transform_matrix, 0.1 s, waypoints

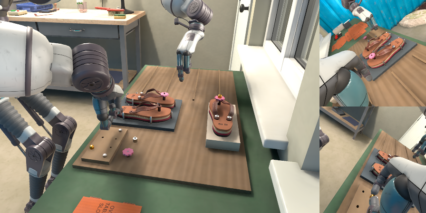R 584 -312 57, 0 1 -100, -1 100 1, 0, tips 24 44 133, 28 69 135, 9 56 79. L 752 67 101, 1 -1 -100, 13 99 -1, 47, tips 21 -12 154, 21 -104 155, 9 -54 93. Base. Camera 880 -910 464, -21 86 -47, 97 23 0
right matrix: -1.000 -0.006 -0.002 0.584 -0.006 1.000 0.005 -0.312 0.002 0.005 -1.000 0.057; gripper: 0.000; thumb: 0.024 0.044 0.133; index: 0.028 0.069 0.135; middle: 0.009 0.056 0.079
left matrix: -0.992 0.127 0.007 0.752 0.127 0.992 -0.008 0.067 -0.009 -0.007 -1.000 0.101; gripper: 0.047; thumb: 0.021 -0.012 0.154; index: 0.021 -0.104 0.155; middle: 0.009 -0.054 0.093
base: 0.000 0.000 0.000

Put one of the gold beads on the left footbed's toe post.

right matrix: -1.000 -0.007 -0.003 0.614 -0.007 1.000 0.006 -0.264 0.003 0.006 -1.000 0.107; thumb: 0.025 0.050 0.130; index: 0.028 0.064 0.133; middle: 0.009 0.056 0.080
left matrix: -0.992 0.123 0.007 0.752 0.123 0.992 -0.009 0.066 -0.008 -0.008 -1.000 0.102; gripper: 0.048; thumb: 0.021 -0.011 0.154; index: 0.022 -0.104 0.155; middle: 0.009 -0.054 0.092
